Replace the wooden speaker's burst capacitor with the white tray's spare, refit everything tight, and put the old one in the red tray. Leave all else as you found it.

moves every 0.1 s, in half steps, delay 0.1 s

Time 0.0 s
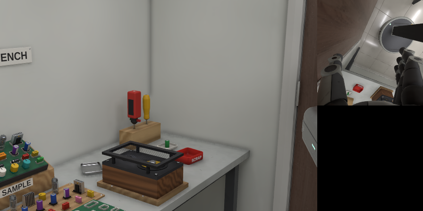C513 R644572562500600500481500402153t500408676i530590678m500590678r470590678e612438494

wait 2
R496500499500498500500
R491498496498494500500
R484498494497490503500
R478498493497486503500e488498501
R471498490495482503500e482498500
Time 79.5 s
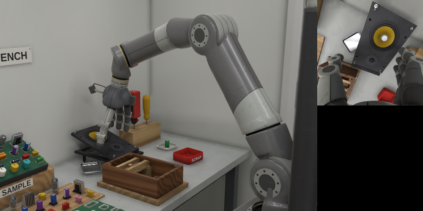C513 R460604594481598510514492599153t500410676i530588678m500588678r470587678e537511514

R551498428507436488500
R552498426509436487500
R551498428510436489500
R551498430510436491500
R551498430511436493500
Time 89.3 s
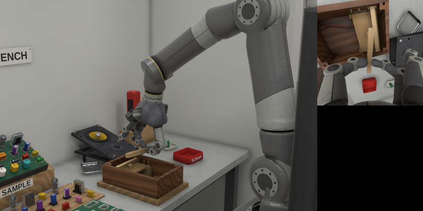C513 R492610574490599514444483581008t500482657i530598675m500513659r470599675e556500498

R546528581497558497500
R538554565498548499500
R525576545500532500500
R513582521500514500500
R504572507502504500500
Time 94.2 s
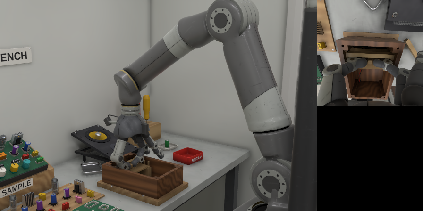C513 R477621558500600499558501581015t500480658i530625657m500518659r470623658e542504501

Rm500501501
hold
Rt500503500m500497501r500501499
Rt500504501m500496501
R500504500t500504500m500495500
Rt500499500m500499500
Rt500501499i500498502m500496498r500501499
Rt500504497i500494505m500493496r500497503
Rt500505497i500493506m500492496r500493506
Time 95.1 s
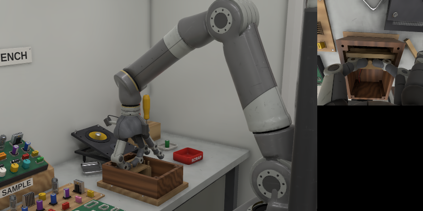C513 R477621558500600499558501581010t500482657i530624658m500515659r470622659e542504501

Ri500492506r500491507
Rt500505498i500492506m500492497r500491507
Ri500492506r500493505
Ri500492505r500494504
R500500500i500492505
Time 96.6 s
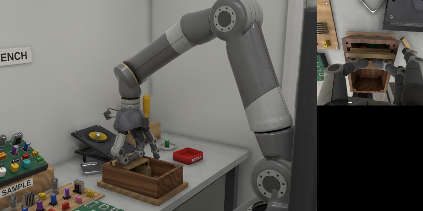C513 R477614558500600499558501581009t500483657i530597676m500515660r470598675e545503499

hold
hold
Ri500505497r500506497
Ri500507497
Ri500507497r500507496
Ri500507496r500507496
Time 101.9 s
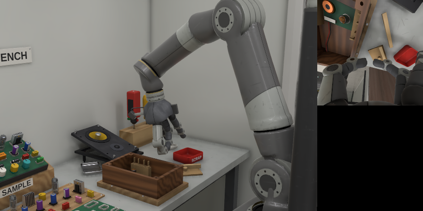C513 R504612572523597499515498599014t500480657i530624657m500517660r470625657e545504503

R465490484501436487500
R465490484503434487500
R467488483505434488500
R469488483506436490500
R469490483508436490500
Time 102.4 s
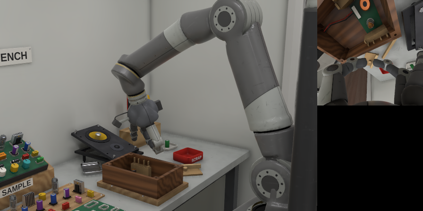C513 R495609568529594518454497589014t500480657i530625657m500517660r470625657e545503498

R469490483510434491500
R469490483511434493500
R469488483511436493500
R469490483511436495500
R472490484512436497500
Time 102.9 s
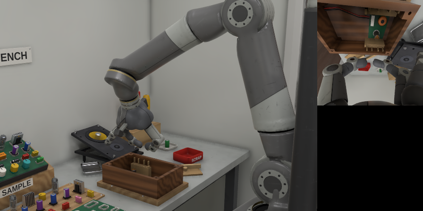C513 R486606564517589542410496544014t500480657i530625657m500517660r470625657e552500490

R473488484510436500500
R476496487508448500500
R486510493506466501500
R493514496504482501500
R498506499
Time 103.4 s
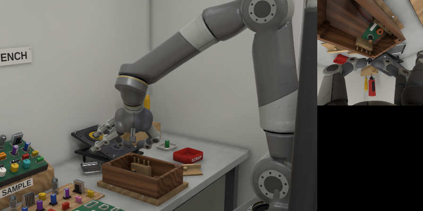C513 R480605561496585552400496500014t500480657i530625657m500517660r470625657e559498485

R500500500500498500500
hold
hold
R500500500t500497503m500504503
Rt500482515m500519514
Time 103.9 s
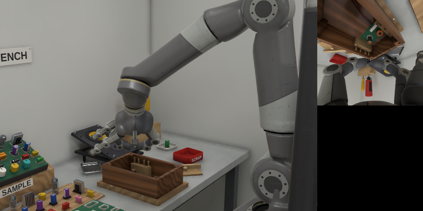C513 R479606561494585553400496496014t500480657i530625657m500517660r470625657e559498485

Rt500458522m500545521
Rt500440517m500559516
Rt500442506m500553505
Rt500462498m500533497
Rt500480496m500515497
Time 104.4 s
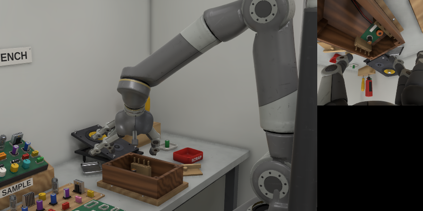C513 R479606561494585553400496496139t500419680i530625657m500581680r470625657e559498485

Rt500493497
hold
Rt500499497m500497500
Rt500512504m500481506
Rt500532509m500475507
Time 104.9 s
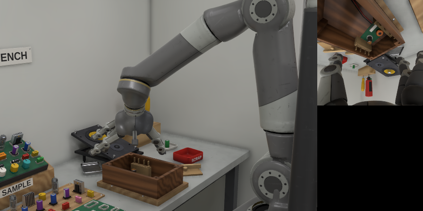C513 R479606561494585553400496497153t500409676i530625657m500588679r470625657e559498485

Rt500534509m500475506
Rt500528506m500474504
Rt500518502m500474502
Rt500513500m500477500
Rt500511499m500483499
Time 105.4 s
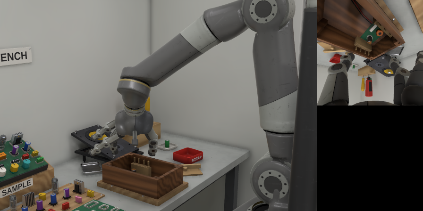C513 R479606561494585553400496497083t500444685i530625657m500549686r470625657e559498485

Rt500512498m500488498
Rt500514496m500491497
Rt500515495m500492497
Rt500515494m500493496
Rt500513494m500493496
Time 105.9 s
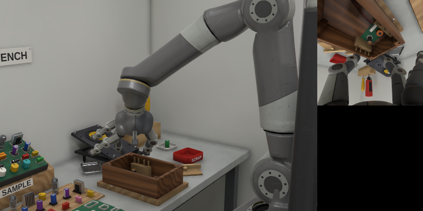C513 R479606561494585553400496497045t500463681i530625657m500531683r470625657e559498485

R500504500t500511496m500492496
R500512500
R500518500
R500520500
R500520500
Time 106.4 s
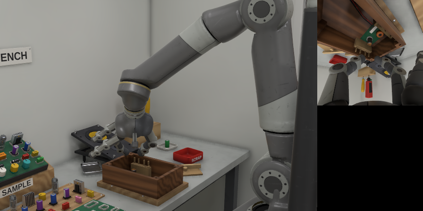C513 R479609561495585553400496497024t500475676i530625657m500522678r470625657e558499486

R500520500
R500520500
R500520500
R500520500
R500520500
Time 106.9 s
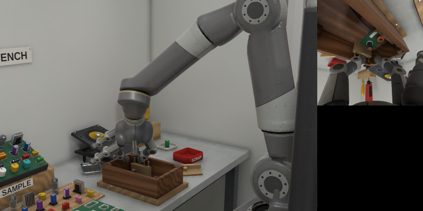C513 R479614561495585553400496497024t500475676i530625657m500522678r470625657e555499488

R500520500
R500520500
R500520500500502500500
R500520498
R500522500
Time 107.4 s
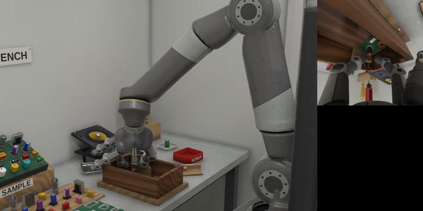C513 R479619561495585553400496497022t500477676i530625657m500522678r470625657e552500489

R500520502
R500514502
hold
R500500500
hold
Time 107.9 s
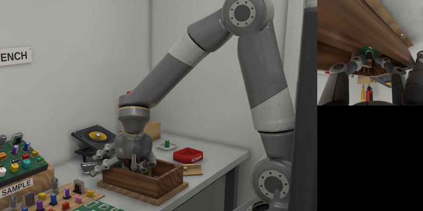C513 R479624561495585553400496498022t500477676i530625657m500522678r470625657e549501491

R500500500
Rm500480493
Rt500511500
Rt500517499m500481493
Rt500521499m500480491
Rt500524496m500479489
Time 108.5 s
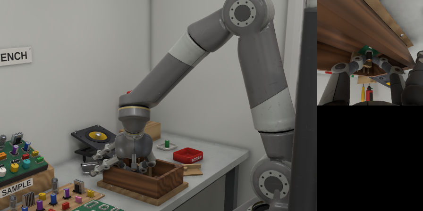C513 R479623561495585553400496498012t500480678i530625657m500515677r470625657e550500491

Rt500526492
Rt500526488
Rt500523486
Rt500516488
hold
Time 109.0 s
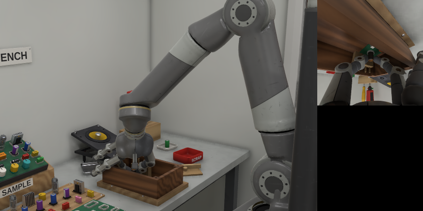C513 R480623561496585553400496498012t500483677i530625657m500518677r470625657e550500491

hold
hold
hold
hold
R498496500
R498494500
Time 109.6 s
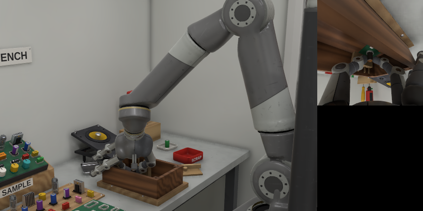C513 R479624561495585553400496498012t500482676i530625657m500516676r470625657e550501491

R498492499
R500494500
R502494500
hold
R500498500
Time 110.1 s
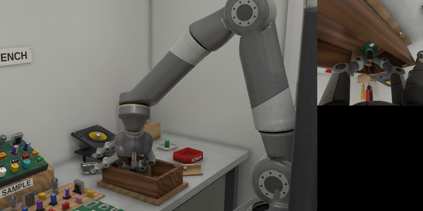C513 R479622561495585553400496497012t500482676i530625657m500516676r470625657e551500490

hold
hold
R500476500
R500448500
R502422501
R508414508
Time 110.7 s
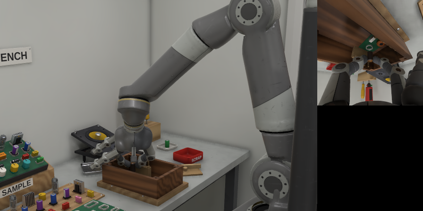C513 R479614561495585553400496497012t500482676i530625657m500516676r470625657e556499487

R527440526500498500500
R549476548500496500500
R563502567500494500500
R573514575500494500500
R578520576500496500500
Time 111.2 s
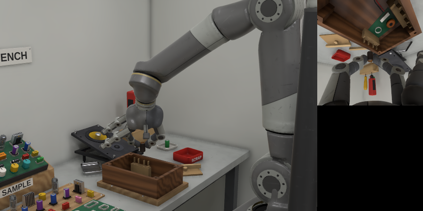C513 R490605572493585552400495494012t500482676i530625657m500516676r470625657e565498484

R578520578500496500500
R578522578500494500500
R578520578502494500500
R578520578502494500500
R575520575500494500500
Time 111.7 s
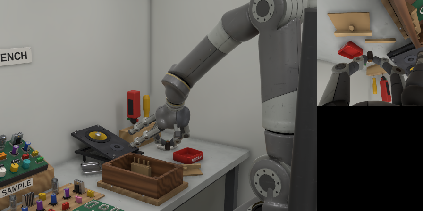C513 R512610594490585552401496488012t500482676i530625657m500516676r470625657e564498489

R570518570500494500500
R561518559
R537518536502498500500
R514514515502498500500
R502508501
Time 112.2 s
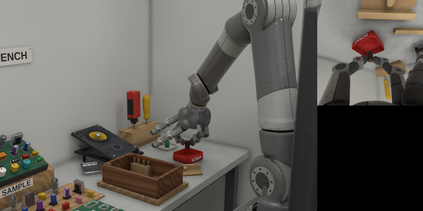C513 R527616609488585551401495485012t500482676i530625657m500516676r470625657e562499497

R500506498
hold
hold
hold
hold
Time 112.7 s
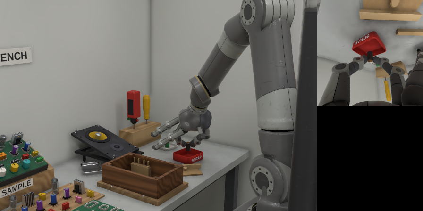C513 R527617608488585552401496484012t500482676i530625657m500516676r470625657e562500497

hold
R498514500
R497526503
R499530502
R500528500
R500524498
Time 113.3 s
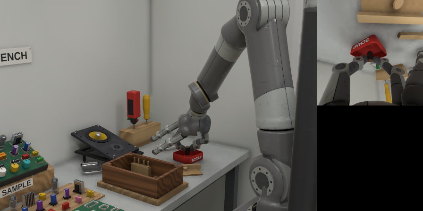C513 R526623609488585552401496484012t500482676i530625657m500516676r470625657e559501501

R500518500
hold
hold
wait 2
R500500500t500491500m500502499
Rt500484500m500511499
